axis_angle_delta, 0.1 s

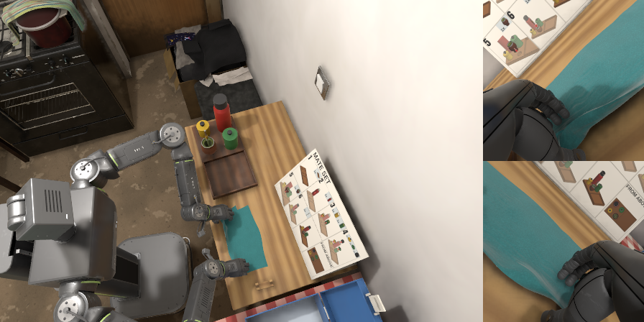R 517 -114 21, 1 0 -100, 99 13 1, 40, tips 13 13 105, 17 65 105, 3 65 105, -11 66 102, -23 67 92. L 488 80 22, 1 1 -100, -99 -13 -1, 40, tips 13 -13 104, 17 -65 105, 3 -65 105, -10 -65 102, -23 -67 92. Base. Camera 564 -289 1300, 3 44 -90, 99 -14 -4

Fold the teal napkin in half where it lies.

right position: -0.5 -0.1 0.0; rotation: -0.63 0.74 0.25 0.1; thumb: 0.0 0.0 0.0; index: 0.0 0.0 0.0; middle: 0.0 0.0 0.0; ring: 0.0 0.0 0.1; little: 0.0 0.0 0.0
left position: -0.5 -0.1 0.1; gripper: 4.0; thumb: 0.0 0.0 0.0; index: 0.0 0.0 0.0; middle: 0.0 -0.1 0.0; ring: 0.0 0.0 0.0; little: 0.0 -0.1 0.0
